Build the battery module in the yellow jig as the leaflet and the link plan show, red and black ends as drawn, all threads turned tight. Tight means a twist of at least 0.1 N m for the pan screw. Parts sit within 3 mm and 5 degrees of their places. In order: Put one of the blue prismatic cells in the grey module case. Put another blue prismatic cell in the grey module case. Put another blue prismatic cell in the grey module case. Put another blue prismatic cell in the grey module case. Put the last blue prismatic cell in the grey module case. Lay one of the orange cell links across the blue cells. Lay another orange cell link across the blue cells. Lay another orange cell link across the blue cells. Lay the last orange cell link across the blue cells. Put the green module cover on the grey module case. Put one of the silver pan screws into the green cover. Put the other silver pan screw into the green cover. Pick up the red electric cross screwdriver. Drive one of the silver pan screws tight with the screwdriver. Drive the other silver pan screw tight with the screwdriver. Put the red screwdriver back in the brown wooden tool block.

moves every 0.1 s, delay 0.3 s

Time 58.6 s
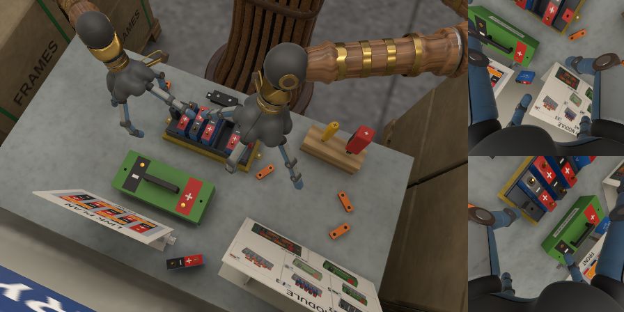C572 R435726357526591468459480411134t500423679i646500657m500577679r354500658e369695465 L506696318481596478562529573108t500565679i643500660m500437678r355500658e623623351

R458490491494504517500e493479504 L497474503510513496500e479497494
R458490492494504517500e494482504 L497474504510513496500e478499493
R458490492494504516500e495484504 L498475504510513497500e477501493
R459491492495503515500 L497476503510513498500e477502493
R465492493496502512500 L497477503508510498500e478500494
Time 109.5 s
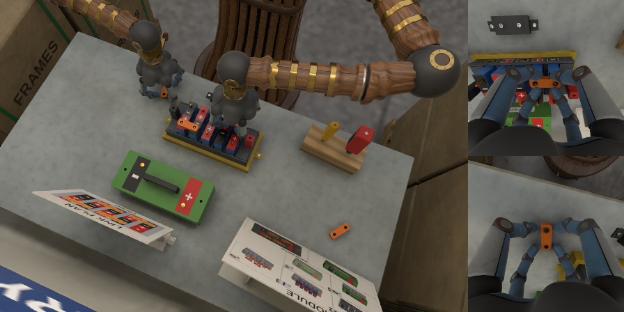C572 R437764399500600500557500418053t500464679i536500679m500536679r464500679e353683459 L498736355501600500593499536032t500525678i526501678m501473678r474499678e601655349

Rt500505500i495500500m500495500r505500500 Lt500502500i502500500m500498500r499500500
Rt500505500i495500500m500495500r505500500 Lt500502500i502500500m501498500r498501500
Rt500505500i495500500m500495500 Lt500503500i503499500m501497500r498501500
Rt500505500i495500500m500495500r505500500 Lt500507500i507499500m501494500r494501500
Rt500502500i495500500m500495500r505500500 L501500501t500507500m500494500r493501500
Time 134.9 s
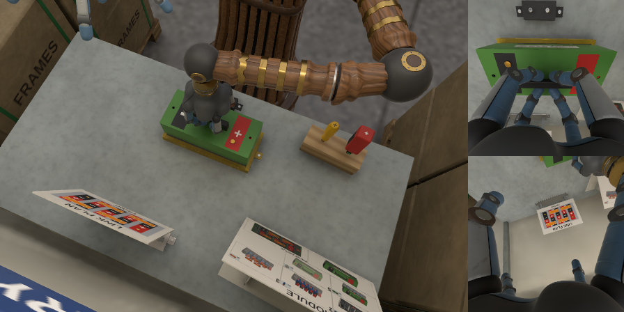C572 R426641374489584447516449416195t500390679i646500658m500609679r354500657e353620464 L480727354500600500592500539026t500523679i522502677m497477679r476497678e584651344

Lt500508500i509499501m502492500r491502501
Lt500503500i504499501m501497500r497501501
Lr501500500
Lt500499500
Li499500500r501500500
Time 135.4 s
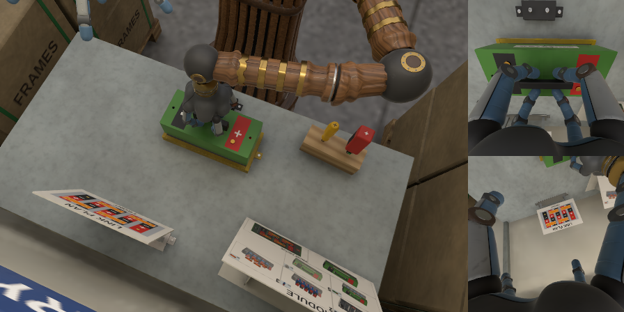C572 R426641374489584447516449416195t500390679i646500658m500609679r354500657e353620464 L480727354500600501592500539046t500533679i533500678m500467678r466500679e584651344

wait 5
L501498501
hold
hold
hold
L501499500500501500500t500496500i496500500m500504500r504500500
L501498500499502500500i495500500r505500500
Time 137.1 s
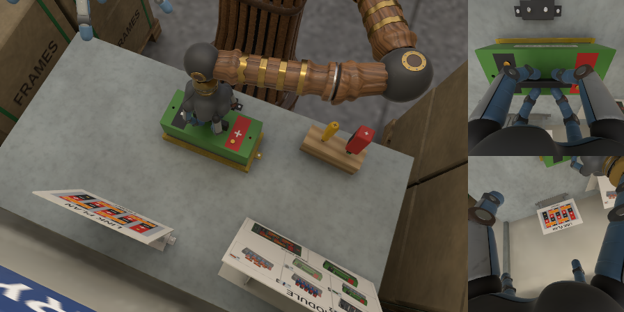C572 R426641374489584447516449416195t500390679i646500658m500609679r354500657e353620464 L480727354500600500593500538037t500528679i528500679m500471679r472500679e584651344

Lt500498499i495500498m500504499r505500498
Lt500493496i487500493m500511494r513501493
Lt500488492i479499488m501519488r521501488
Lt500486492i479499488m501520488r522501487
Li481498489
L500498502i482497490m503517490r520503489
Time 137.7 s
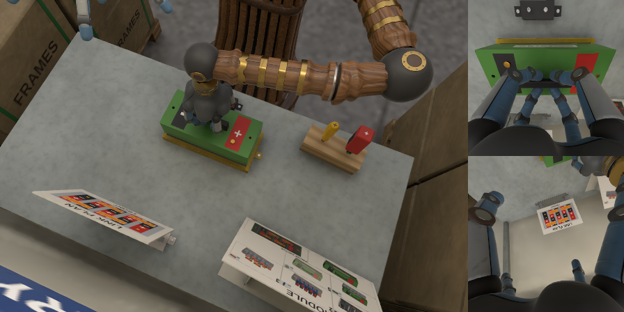C572 R426641374489584447516449416195t500390679i646500658m500609679r354500657e353620464 L480727354500600500593500538026t500523678i522501678m499477678r477499679e584651344

hold
Lr519504489
L501498501
Lt500491495i487497493m503513493r515504492
Lt500497499i495499498m501505498r505501498
Lt500501500i501500500m500499500r499500500
Lt500501500i501500500m500499500r499500500
Lt500502499i502500499m500498499r499500499
Lt500502499i502499499m501498499r498500499
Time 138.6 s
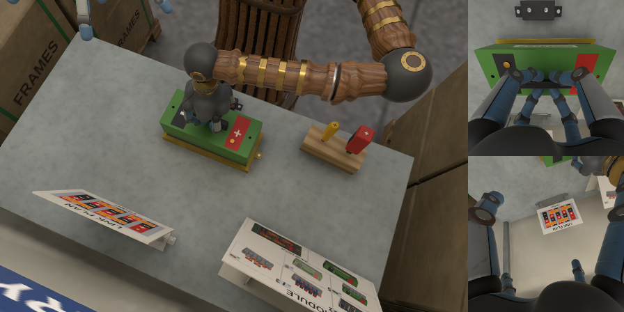C572 R426641374489584447516449416195t500390679i646500658m500609679r354500657e353620464 L480727354500600500593500538027t500524678i522502678m498477678r477497678e583651344

Lt500506500i507499500m501494500r494501500
Lt500508501i509498501m502492501r491502501
Lt500506501
Lt500503501i505499501m501496501
hold
Lr500501500
Lm500499501
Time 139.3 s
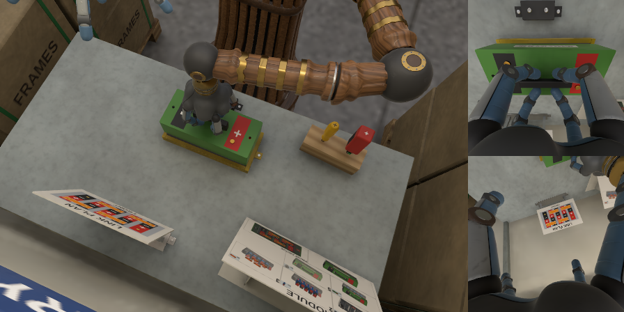C572 R426641374489584447516449416195t500390679i646500658m500609679r354500657e353620464 L480727354500600500593500538043t500532678i530501678m499469678r469499678e583651344

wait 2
L501499501500499500500t500495500i496500501m500505500r505500500
hold
L501499501500499500500t500495500i496499500m500505500
L501499501500498501500t500495500i494499500m500505500r505500500
Lt500495500i494500500m500505500r505500500
L501500501500500500500t500495500m500506500r505500500
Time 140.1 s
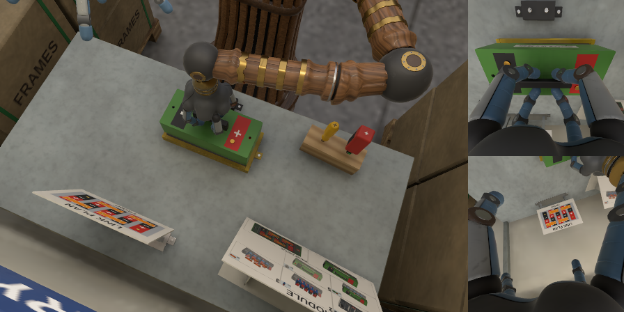C572 R426641374489584447516449416195t500390679i646500658m500609679r354500657e353620464 L480727354500600500592500539038t500528679i529501679m500471679r471500679e583651344

Lt500495500i494500500m500506500r500500499
Lt500498499i495500498m501504498r505500498
Lt500493495i487499493m501512493r513501493
Lt500488492i481499488m501519488r521501489
Lt500490495i485499492m501515492r516501492
L500498501500499500500i487498493
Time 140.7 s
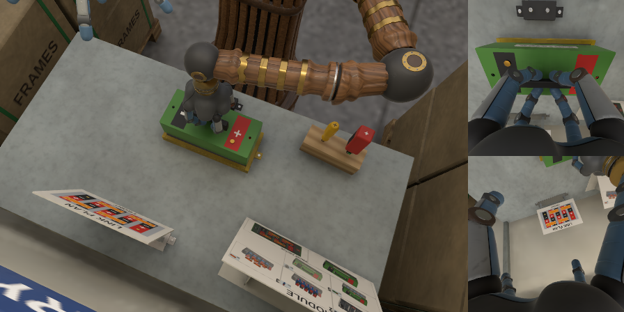C572 R426641374489584447516449416195t500390679i646500658m500609679r354500657e353620464 L480727354500600500592500540026t500522680i523500680m499476680r473499679e584651344

Lr513503494
L501498501m503513493r513504494
Lt500491495i488497493
L501498501
hold
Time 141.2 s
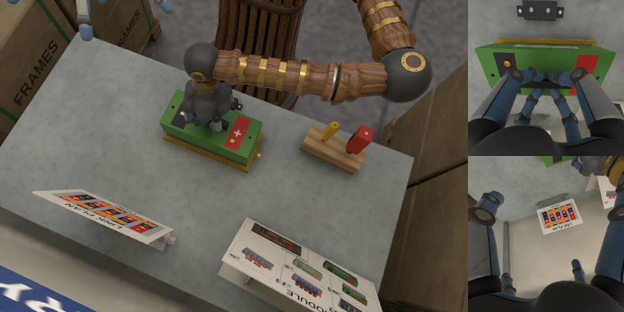C572 R426641374489584447516449416195t500390679i646500658m500609679r354500657e353620464 L480727354500600500591500541023t500521678i521502678m498478678r477498678e584651344

Li488496493r513505493
hold
L501498501
hold
Li488495494r513506494
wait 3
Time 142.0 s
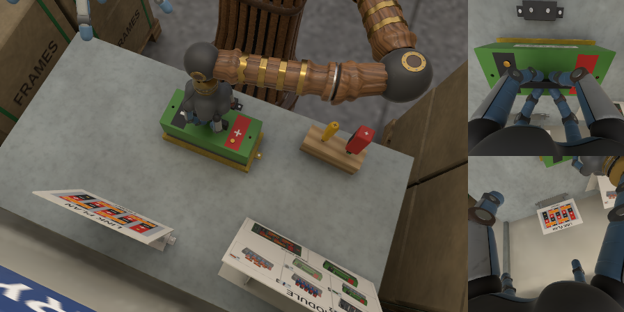C572 R426641374489584447516449416195t500390679i646500658m500609679r354500657e353620464 L480727354500600500591500541023t500521678i521501678m498478678r477498678e584651344

L501499500i488495494m504513493r513507493
hold
Lt500493496i491496495m503510495r510504495
Lt500498499i497499499m501503499r503502499
Lt500501500i501500500m500499500r499500500
Lt500501500i501500500m500499500r499500500
Lt500502500i502499500m500498500r498500500
Lt500502500i502499500m501498500r498501500
Lt500506500i507499500m501494500r494501500
Lt500508500i509499500m502492500r492501500
Lr494501500
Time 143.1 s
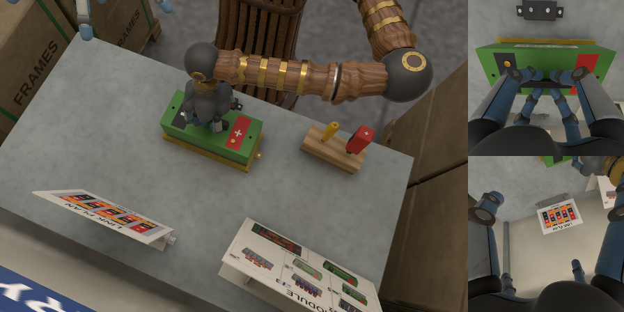C572 R426641374489584447516449416195t500390679i646500658m500609679r354500657e353620464 L480727354500600500591500541028t500524678i523502678m498476678r475498678e584651344

hold
hold
hold
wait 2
L500500501
Le498498499
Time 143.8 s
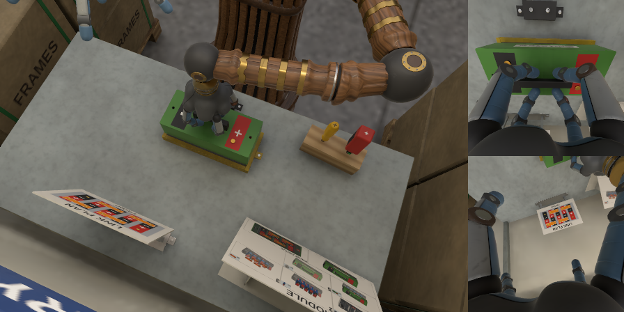C572 R426641374489584447516449416195t500390679i646500658m500609679r354500657e353620464 L480727354500600500591500541045t500532678i533501678m500468678r468499678e584651344

L501500501
hold
hold
hold
R506507503t500506500m500494500 L501489501
R512516504t500509500m500491500 L503479500t500504500i504499500m500496500r496501500
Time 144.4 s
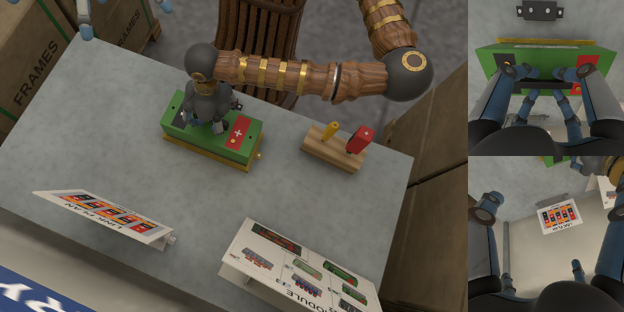C572 R426641374489584447516449416195t500390679i646500658m500609679r354500657e352619464 L480727354500600500591500541045t500532678i533501678m500468678r468499678e584650344

R516523505501500500500t500511500 L516473498500501500500t500506500i506499500m500494500r494501500
R519526506503500500500t500503501i498500502m500495502r502500501 L531472496500504500500
R521528505504500500500t500498500i500500499m500498500r501500500 L544478493500509500500
R521528505505500499500t500502500m500493500 L551487491500512500500
R520528505505500499500t500509499m500490499r496500497e507507485 L553492490501513500500e551499518
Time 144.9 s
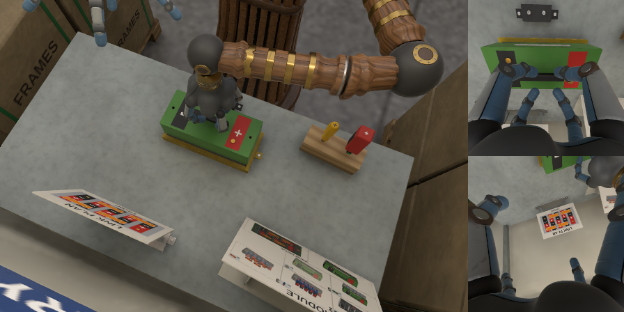C572 R430650375489585448516450415180t500400679i646500658m500600679r354500657e352621462 L485718353500600500592500539053t500537678i536500678m500464678r464500678e587647345

R518528505505500499500t500511500i503500497m500490500 L553492490501514499500e550497521
R518527506505500499500t500510500m500489500 L553491491500515499500e547499523
R518527506505500499500t500507500m500488500 L553491491500514499500
R518529506505500499500t500505500m500489500 L553493491500514499500
R518529506505500499500t500506500m500489500 L552493491500514499500e542502529
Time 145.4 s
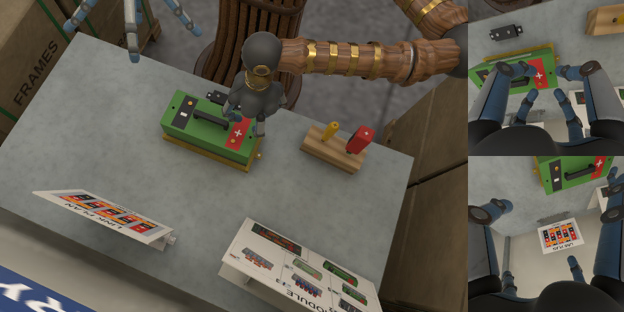C572 R441666378490589456515457411162t500408679i641500662m500589679r357500660e356624453 L513711348499600500599501516057t500538678i538500678m500462678r462500678e614645355

R518528506505500500500t500507500m500488500 L552492491500514499500e538502530
R518528506505500500500t500508500m500488500 L552492491500514499500e535502531
R518528506505500499500t500509500m500488500 L552492491500514499500e533503532
R517528506505500499500t500509500m500488500 L552492491500514499500e530504532
R517528506505500499500t500508500m500488500 L551492491500514499500e526503531
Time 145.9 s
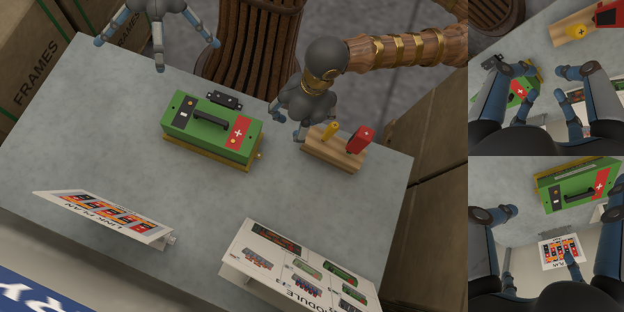C572 R451682381490593464514466407134t500419679i642500661m500572679r356500660e361628442 L542707343499600500599501488057t500538678i538500678m500462678r462500678e640646372

R518528506505500499500t500509500m500488500 L551492491500513499500e524503531
R518528506505500499500t500511500m500487500 L550492492499512499500e521504530
R518528505505500499500t500512500m500487497 L547492492499510499500e517501527
R517528505505500499500t500512500m500487492 L536494495500506499500
R516529506505500499500t500512500m500488488e514517482 L524495497500502499500
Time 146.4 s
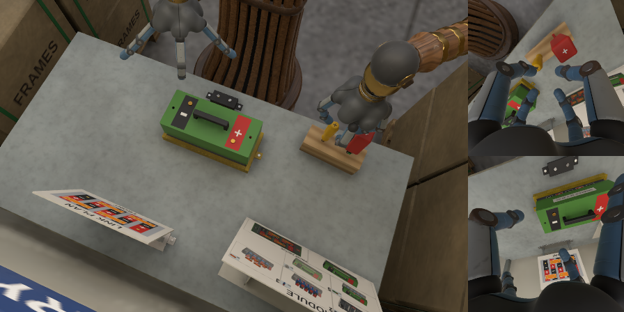C572 R462699384491596474514475404103t500432679i642500661m500554679r356500660e367635431 L572703338499600500593501462057t500538678i538500678m500462678r462500678e657648392

R516529506505500499500t500513500m500488487e513515483 L511497498
R516529506505500499500t500513494m500489491e513518484 L503499500
R516530505504500499500t500512489m500489495e514519485
R515529505504500499500t500511486m500491498
R514530505505500499500t500511489m500493499
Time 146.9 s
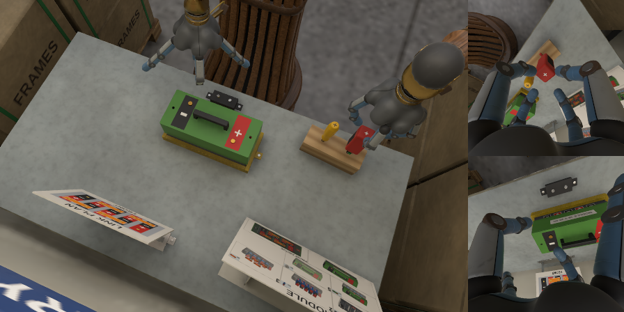C572 R472717387492598485513486402059t500454678i642500661m500533664r356500660e376646419 L587701335500600500589500455057t500538678i538500678m500462678r462500678e664649403

R513530504505500499500t500510494m500495500
R512531504505500499500t500508498m500495500 L499499502
R511532504504500499500t500505499m500496500e511521492
R508532503503500499500t500504500e510518494
R507532503502500499500t500504500
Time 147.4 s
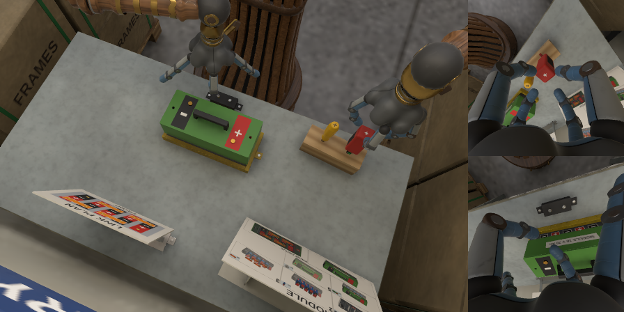C572 R480733389492599493513494401033t500470663i642500661m500523663r356500660e382655414 L587701335500600500589500455057t500538678i538500678m500462678r462500678e664649403

R504528503501500500500t500506500
R502522503501500500500t500505500
R500511501t500501499i504500496m500498499
Rt500501498i502500498m500495497r501500500
Rt500501500i504500496m500499500r498500498
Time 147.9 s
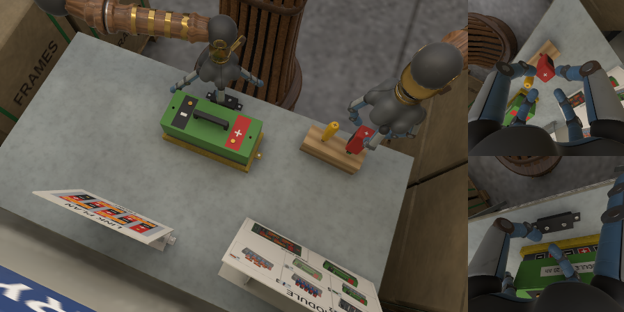C572 R484750390492600499513500401022t500478663i642500661m500520663r356500660e387666411 L587701335500600500589500455057t500538678i538500678m500462678r462500678e664648403

Rt500503499i503500498m500498498r499500499
Rt500504499i498500501m500497498r502500502
Rt500500501i505500496m500502502r495500496
R499500501i505500496r495500496
R498500501r495500496 L498498502
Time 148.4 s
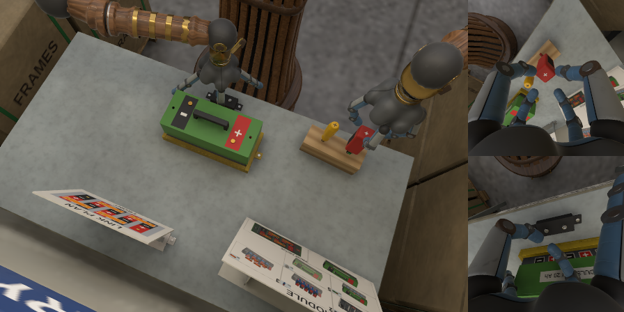C572 R484752390493600499513500401015t500481661i641500662m500516660r359500662e388668411 L587701335500600500589500455057t500538678i538500678m500462678r462500678e664648403

Rr497500497
hold
Ri502500498r498500498
Rr496500496
R500503501
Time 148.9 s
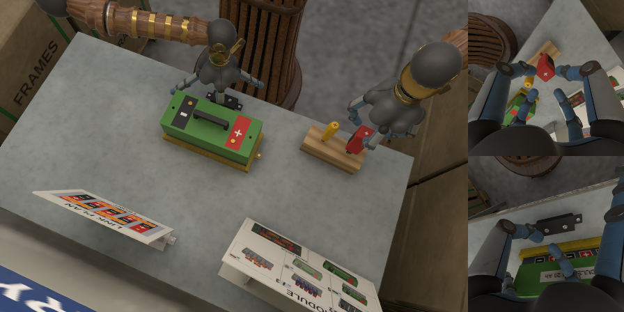C572 R483752390493600499513500401019t500480663i645500659m500519663r356500660e387668411 L586701335500600500589500455057t500538678i538500678m500462678r462500678e664648403

R500509501
R500515502 L499499501
R499517502r497500497
R499515502e501505500
R500511501e501505500
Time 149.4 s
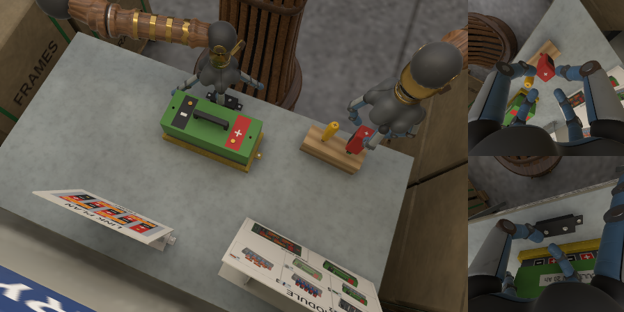C572 R483755390493600499513500401019t500480663i644500659m500519663r357500660e388669411 L586701335500600500589500455057t500538678i538500678m500462678r462500678e664648403

R500508501e501505500
R500506501r497500497
R499503501
hold
Rr497500497
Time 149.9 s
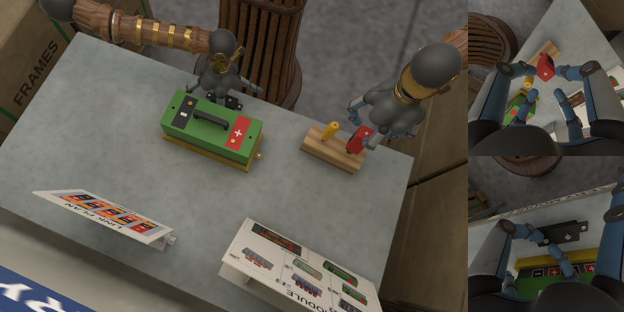C572 R483762390493600499513500401019t500480663i644500659m500519663r358500661e388673411 L586701335500600500589500455057t500538678i538500678m500462678r462500678e664648403

hold
Rr497500497
R500500502r497500497
R501501502r497500497
R501501502t500505500i502500498m500495500r494500494
R500501502
Rt500505500m500495500
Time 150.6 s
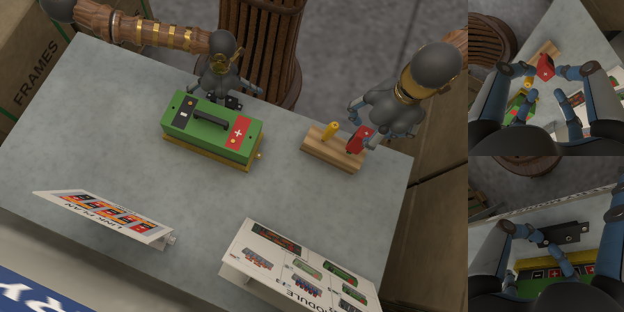C572 R483763390493600499513500401019t500480663i644500659m500519663r361500663e388674412 L586701335500600500589500455057t500538678i538500678m500462678r462500678e664648403

R499501501t500505500m500495500
Rt500505500m500495500
Rt500499500i501500499m500499500r495500496
Rt500499499m500500499r496500497
Ri499500500r497500498
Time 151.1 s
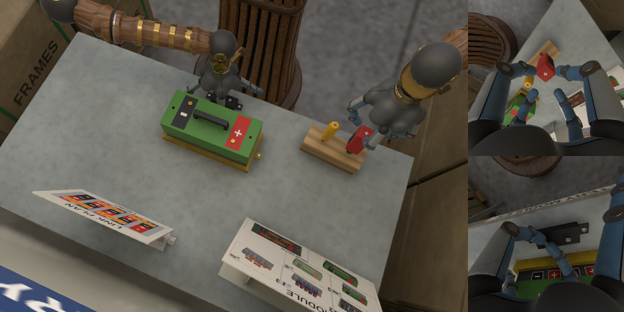C572 R484763390493600499513500401006t500487663i644500660m500513663r360500663e388674412 L586701335500600500589500455057t500538678i538500678m500462678r462500678e664648403

hold
hold
hold
R500499502
Ri505500496r499500499
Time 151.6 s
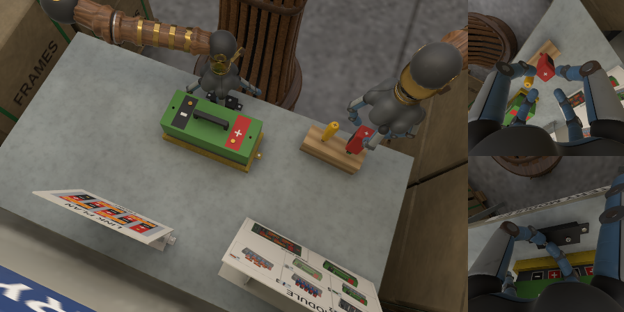C572 R484764390493600499513500401008t500486662i638500664m500513662r358500661e388674412 L586701335500600500589500455057t500538678i538500678m500462678r462500678e664648403

hold
R499500501
hold
hold
R499496501m499499500
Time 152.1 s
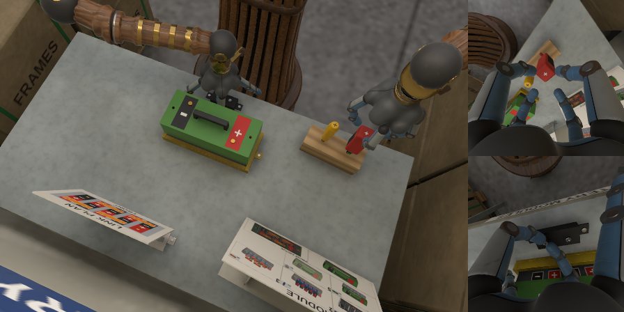C572 R484763390493600499513500401008t500486662i640500663m500513662r360500663e388674412 L586701335500600500589500455057t500538678i538500678m500462678r462500678e664648403

R500492501
R500488501
R500483501m500499499
R499471501e498482498
R499460501e497477498
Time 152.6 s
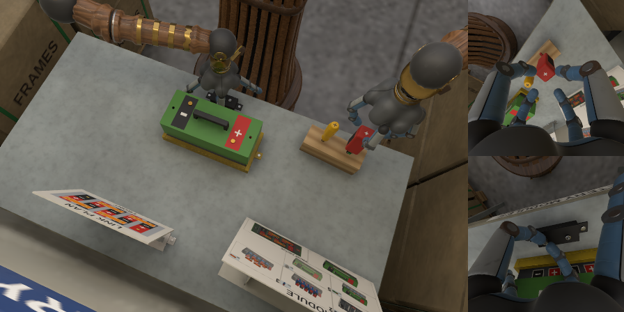C572 R484761390493600499513500401008t500486662i641500662m500513663r360500663e388673411 L586701335500600500589500455057t500538678i538500678m500462678r462500678e664648403

R501451501e499473497
R501447500e500472497
R502445500e501470497 Le499501498
R503445499e503469497 Le499501498
R504446499e506469496
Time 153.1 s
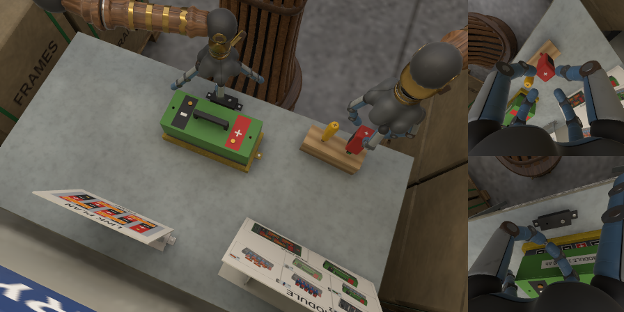C572 R484738390493600499513499401008t500486662i641500662m500513662r361500663e387660411 L586701335500600500589500455057t500538678i538500678m500462678r462500678e664648403

R505446498e507471496
R507445496e508471496
R510447495e513472494
R517450491m501499500e519471491
R523457487
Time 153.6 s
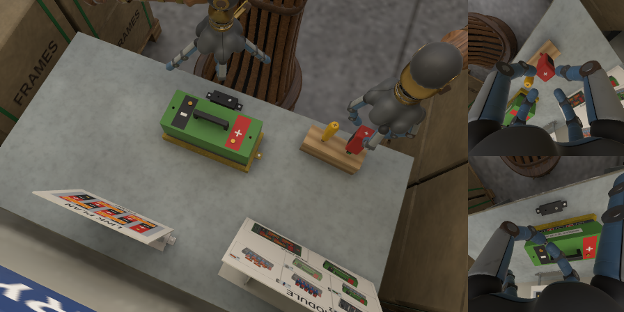C572 R486711389493600499513499401008t500486662i641500662m500513662r360500663e388646410 L586701335500600500589500455057t500538678i538500678m500462678r462500678e664648403

R532480482
R537505477m500499499
R532524473
R523535469e525519485
R513538466e518521489
